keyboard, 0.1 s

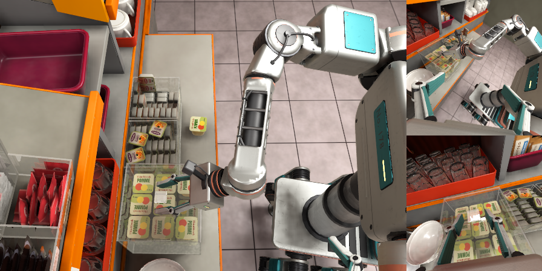R -98 848 251, -77 64 1, 1 0 100, 61. L 163 616 71, -15 67 72, 92 -18 36, 144. Camera 1107, 1 89 46, 100 -1 0

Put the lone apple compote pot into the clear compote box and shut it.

R> x32
